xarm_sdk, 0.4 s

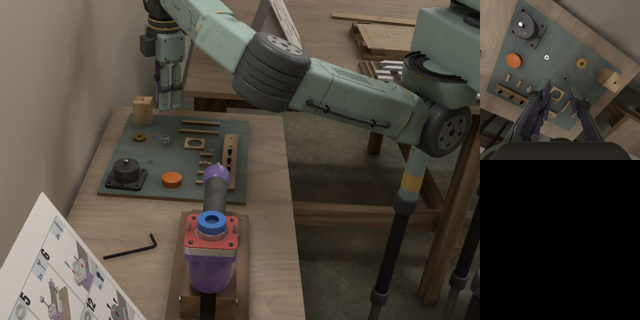R 638 -322 134, 0 1 -100, 18 -98 -1, 32. Camera 898 758 666, -32 -79 -52, -94 34 6
arm.set_servo_cartesian([637.7, -321.8, 133.8, -179.6, 0.1, 10.2])
arm.set_gripper_position(226)

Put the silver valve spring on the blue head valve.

arm.set_servo_cartesian([637.0, -342.4, 74.7, -180.1, 0.0, 10.3])
